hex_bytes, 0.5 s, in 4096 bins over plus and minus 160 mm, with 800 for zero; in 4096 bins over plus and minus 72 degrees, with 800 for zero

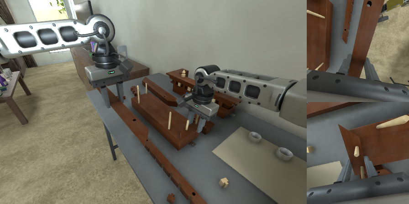R 164 359 381, -1 100 0, -59 0 81, 35. L -128 232 361, 0 100 0, -80 0 -60, 35. Base. Head 24 33. Camera 1247, 0 54 84, 100 0 0

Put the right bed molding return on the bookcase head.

800800895800800800C5D800800800800800800FFF800800800800800
